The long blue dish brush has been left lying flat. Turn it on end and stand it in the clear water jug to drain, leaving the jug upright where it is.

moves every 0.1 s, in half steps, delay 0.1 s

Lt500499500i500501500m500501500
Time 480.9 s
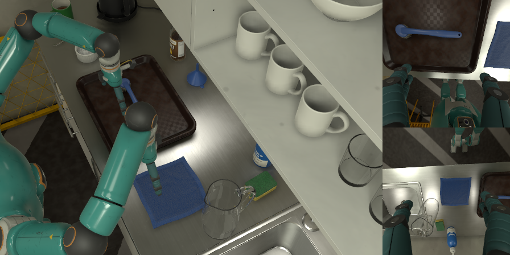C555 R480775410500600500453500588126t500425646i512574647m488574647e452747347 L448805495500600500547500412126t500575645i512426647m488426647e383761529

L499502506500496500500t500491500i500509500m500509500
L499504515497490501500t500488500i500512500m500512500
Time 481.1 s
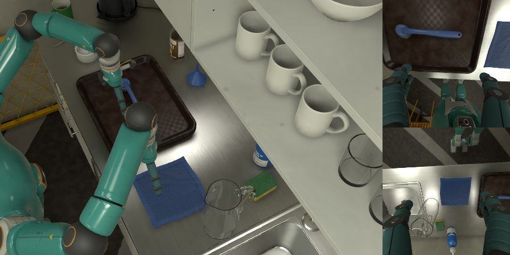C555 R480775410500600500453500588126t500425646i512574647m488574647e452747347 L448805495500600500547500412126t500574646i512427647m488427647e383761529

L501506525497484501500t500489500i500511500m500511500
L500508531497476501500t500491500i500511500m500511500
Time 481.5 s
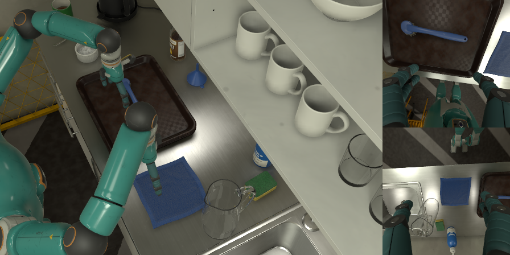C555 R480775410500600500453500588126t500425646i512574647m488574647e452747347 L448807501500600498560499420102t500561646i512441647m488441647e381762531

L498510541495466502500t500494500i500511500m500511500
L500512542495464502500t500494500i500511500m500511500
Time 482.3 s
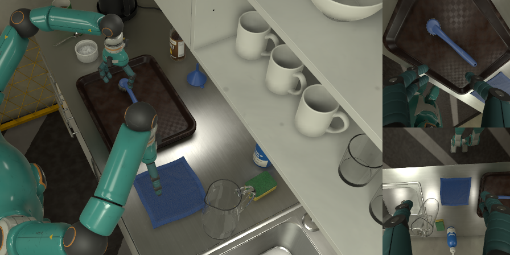C555 R480775410500600500453500588126t500425646i512574647m488574647e452747347 L447812518500600490592496461071t500546646i512458647m488458647e375766537

L499516539496464500500t500497500
L499518538496466500500t500498500
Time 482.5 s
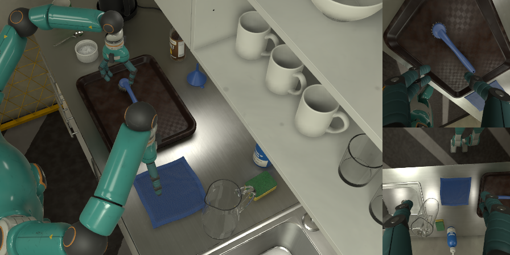C555 R480775410500600500453500588126t500425646i512574647m488574647e452747347 L447814523501599488597496474066t500544646i512461647m488461647e374767538

L499520538496466503500
L499520538496466503500
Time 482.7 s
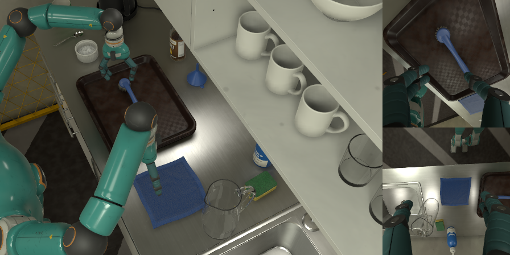C555 R480775410500600500453500588126t500425646i512574647m488574647e452747347 L447816527503599487599496487067t500543646i512459647m488459647e372768539

L499520538495466502500
L498522537495464502500
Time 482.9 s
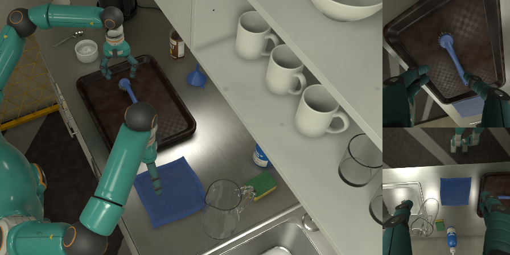C555 R480775410500600500453500588126t500425646i512574647m488574647e452747347 L447818531504599485600496500066t500542646i512459647m488459647e372769540

L499526535496464500500
L500528531496466500500
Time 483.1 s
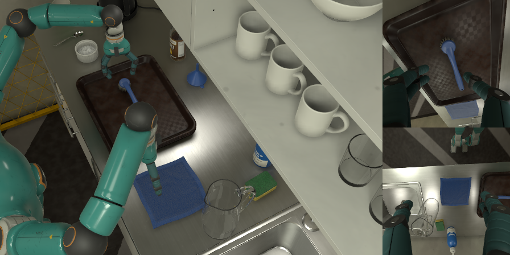C555 R480775410500600500453500588126t500425646i512574647m488574647e452747347 L447821535505599484599497514066t500542646i512459647m488459647e371771541

L499530529495468502500
L498530526496468503500
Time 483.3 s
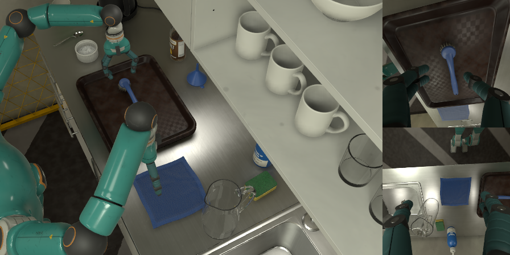C555 R480775410500600500453500588126t500425646i512574647m488574647e452747347 L447824539507598483596498527066t500542646i512459647m488459647e369772543

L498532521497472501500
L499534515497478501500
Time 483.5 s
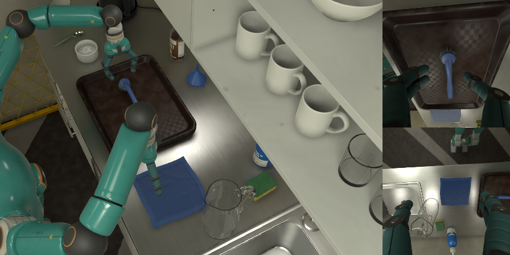C555 R480775410500600500453500588126t500425646i512574647m488574647e452747347 L447827541508598482592499538066t500542646i512459647m488459647e369774543

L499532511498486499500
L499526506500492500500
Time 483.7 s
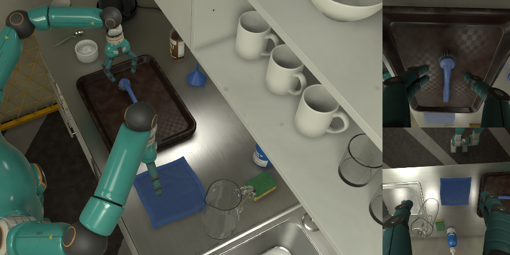C555 R480775410500600500453500588126t500425646i512574647m488574647e452747347 L447831543509598482589500545066t500542646i512459647m488459647e368775544

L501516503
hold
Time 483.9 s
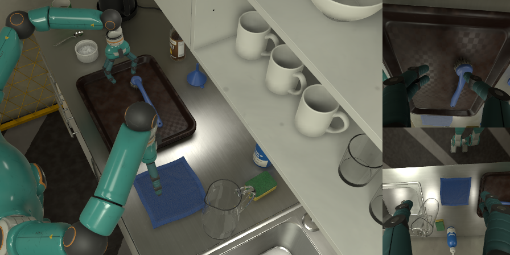C555 R480775410500600500453500588126t500425646i512574647m488574647e452747347 L447834543510598482588500547066t500542646i512459647m488459647e367776545

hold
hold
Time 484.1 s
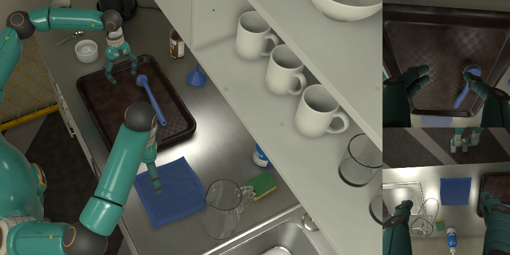C555 R480775410500600500453500588126t500425646i512574647m488574647e452747347 L447834543510598482588500547066t500542646i512459647m488459647e368776545

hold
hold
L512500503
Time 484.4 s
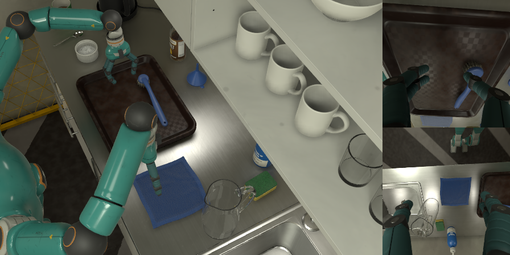C555 R480775410500600500453500588126t500425646i512574647m488574647e452747347 L447834543510598482588500547066t500542646i512459647m488459647e368776545

L523498507e526496488
L539498512
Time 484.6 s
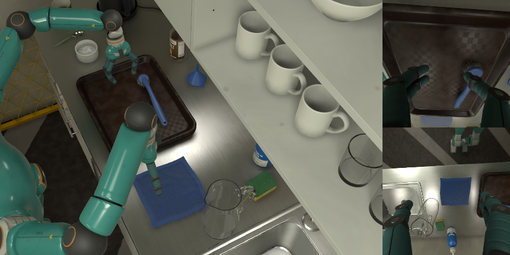C555 R480775410500600500453500588126t500425646i512574647m488574647e452747347 L448834544510598482588500547066t500542646i512459647m488459647e369777545

L550498516500502500500
L555506516498506499500
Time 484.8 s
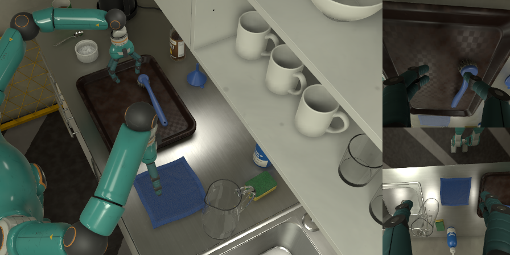C555 R480776410500600500453500588126t500425646i512574647m488574647e452748347 L452834545510598482588500547066t500542646i512459647m488459647e373776543

L553516515
L539528512500504500500
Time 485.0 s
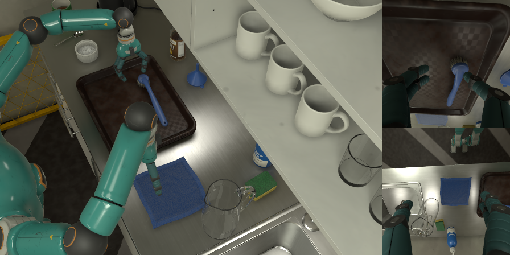C555 R480775410500600500453500588126t500425646i512574647m488574647e452748347 L458834547509598481589500545066t500542646i512459647m488459647e380779540

L522536509
L511534505501502498500
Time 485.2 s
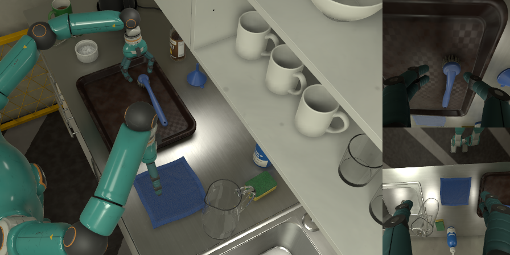C555 R480775410500600500453500588126t500425646i512574647m488574647e452748347 L463837548509598480590501544066t500542646i512459647m488459647e386782537

L504528502t500496500i500504500m500504500
L501520498t500495500i500505500m500505500
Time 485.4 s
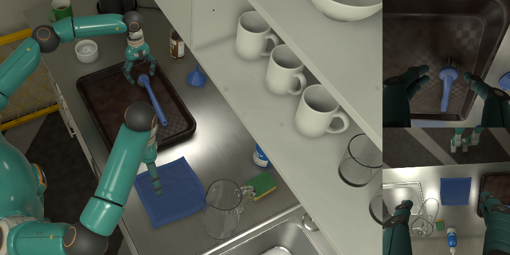C555 R480775410500600500453500588126t500425646i512574647m488574647e452748347 L464841549509598480590500543066t500542646i512459647m488459647e388784537

L500514500t500499500i500501500m500501500
Lt500491499i500507499m500507499
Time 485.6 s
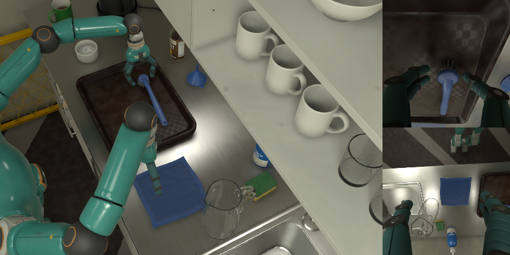C555 R480775410500600500453500588126t500425646i512574647m488574647e452748347 L464843548509598481590500543061t500540646i512461647m488461647e388785537

L500502500t500499500i500501500m500501500
Lt500491499i500507499m500507499
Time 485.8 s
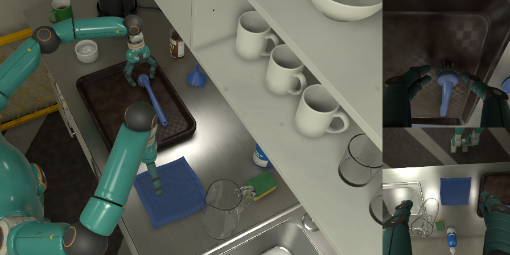C555 R480775410500600500453500588126t500425646i512574647m488574647e452748347 L464844549510598481590500543059t500538646i512463647m488463647e388785538

Lt500502500i500499500m500499500
Lt500496500i500504500m500504500
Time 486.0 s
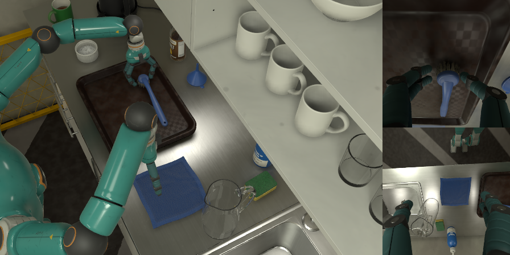C555 R480775410500600500453500588126t500425646i512574647m488574647e452748347 L464844549510598481590500543053t500535645i512465647m488465647e388785538

Lt500496500i500504500m500504500
Lt500496500
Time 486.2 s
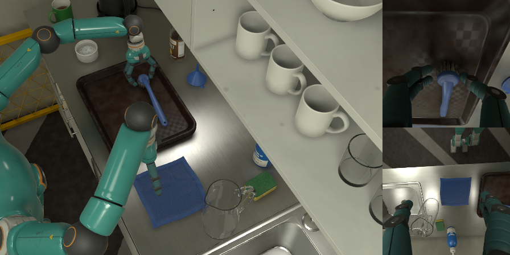C555 R480775410500600500453500588126t500425646i512574647m488574647e452748347 L464844549510598481590500543050t500533645i512467646m488467646e388785538

Lt500496500i500505500m500505500
Lt500496500i500505500m500505500
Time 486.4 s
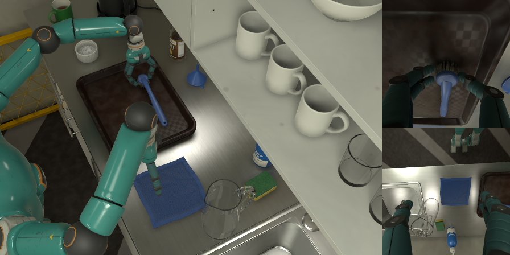C555 R480775410500600500453500588126t500425646i512574647m488574647e452748347 L464844549510598481590500543044t500531645i512470646m488470646e388785538

Lt500496500
Lt500496500i500505500m500505500
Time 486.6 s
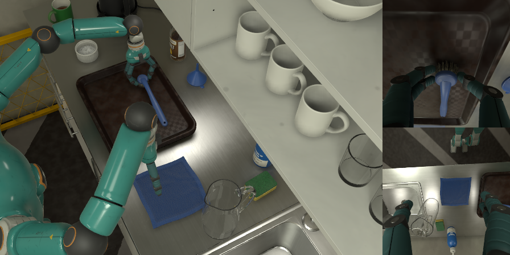C555 R480775410500600500453500588126t500425646i512574647m488574647e452748347 L464844549510598481590500543039t500528645i512473646m488472646e388785538

Lt500501500i500504500m500499500
Li500504500
